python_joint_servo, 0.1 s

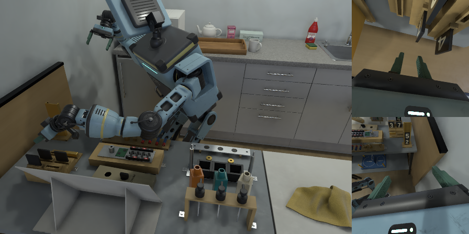R joints 2 70 84 134 -62 91 -16, 317 -383 344, 62 45 -64, 73 -64 24, 110. L joints 100 24 -58 66 73 -52 -12, 759 108 152, 58 -54 -61, 68 73 1, 34. Torso joints 377. Base. Camera 744 1135 816, -46 -70 -55, -84 54 1
right.servo_j([0.038, 1.222, 1.465, 2.336, -1.080, 1.591, -0.281])
right.gripper.move(0.110)
left.servo_j([1.748, 0.420, -1.010, 1.149, 1.269, -0.905, -0.203])
left.gripper.move(0.034)
torso.move(0.377)
base.move(0.000, 0.000, 0.000)

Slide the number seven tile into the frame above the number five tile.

left.servo_j([1.703, 0.424, -0.997, 1.120, 1.277, -0.850, -0.259])
